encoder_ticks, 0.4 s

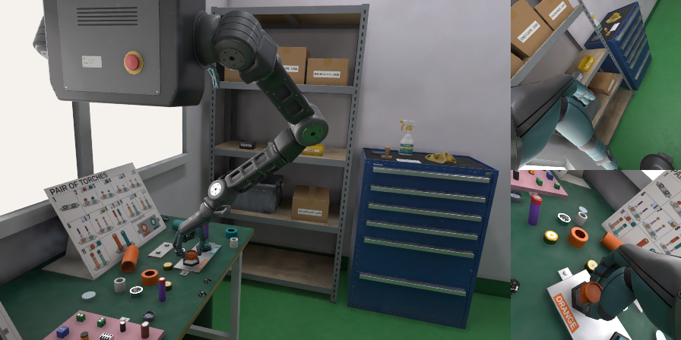R joints 50 33 -121 96 80 -23 -62, 187 -63 44, 1 0 -100, -50 87 -1, 35, tips 15 21 124, 24 71 125, 6 71 125, -10 43 56. L joints 62 -5 -7 74 19 -101 -18, 680 99 587, 0 1 -100, -82 58 0, 96, tips 15 12 123, 21 -106 124, 4 -106 125, -13 -107 122. Torso joints 554. Base. Camera -742 -505 563, 94 24 -22, 26 -97 4
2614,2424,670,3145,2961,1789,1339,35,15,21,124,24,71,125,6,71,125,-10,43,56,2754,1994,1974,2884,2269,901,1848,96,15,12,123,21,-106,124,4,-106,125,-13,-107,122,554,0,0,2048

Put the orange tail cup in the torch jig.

2613,2422,661,3146,2921,1806,1367,21,16,35,122,23,63,123,6,64,123,-10,43,56,2753,1994,1974,2885,2269,902,1848,96,15,12,123,21,-106,124,4,-106,125,-13,-107,122,555,0,0,2048
